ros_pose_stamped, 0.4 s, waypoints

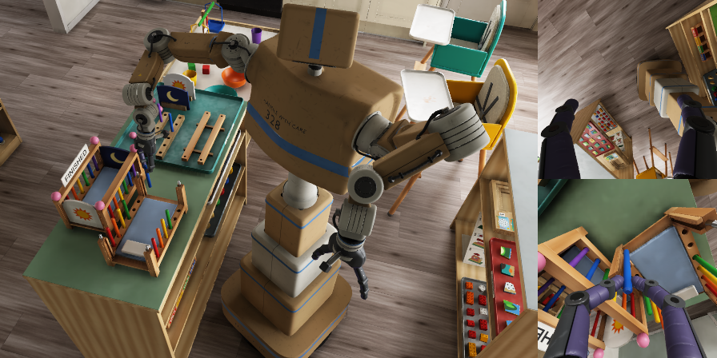R 337 -445 201, 18 -3 -98, 15 99 0, 7, tips 0 -12 146, 0 11 147. L 324 373 455, 0 0 -100, 0 -100 0, 126, tips 0 75 146, 0 -74 147. Base. Camera 861 604 1439, -49 -43 -76, -69 72 4
right_pose: {position: {x: 0.3375, y: -0.4446, z: 0.2013}, orientation: {x: 0.077, y: 0.993, z: -0.008, w: 0.089}}
right_gripper: {position: 0.0068}
right_thumb: {thumb_x: 0.0000, thumb_y: -0.0119, thumb_z: 0.1457}
right_index: {index_x: 0.0000, index_y: 0.0115, index_z: 0.1467}
left_pose: {position: {x: 0.3245, y: 0.3729, z: 0.4551}, orientation: {x: -1.000, y: 0.000, z: 0.001, w: 0.001}}
left_gripper: {position: 0.1261}
left_thumb: {thumb_x: 0.0000, thumb_y: 0.0745, thumb_z: 0.1460}
left_index: {index_x: 0.0000, index_y: -0.0741, index_z: 0.1465}
base: {forward: 0.0000, left: 0.0000, turn_left: 0.000}

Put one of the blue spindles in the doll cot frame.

right_pose: {position: {x: 0.4200, y: -0.4243, z: 0.1827}, orientation: {x: 0.107, y: 0.991, z: -0.009, w: 0.085}}
right_gripper: {position: 0.0000}
right_thumb: {thumb_x: 0.0000, thumb_y: -0.0034, thumb_z: 0.1421}
right_index: {index_x: 0.0000, index_y: -0.0014, index_z: 0.1412}
left_pose: {position: {x: 0.3246, y: 0.3736, z: 0.4546}, orientation: {x: -1.000, y: 0.000, z: 0.001, w: 0.000}}
base: {forward: 0.0001, left: 0.0001, turn_left: 0.000}
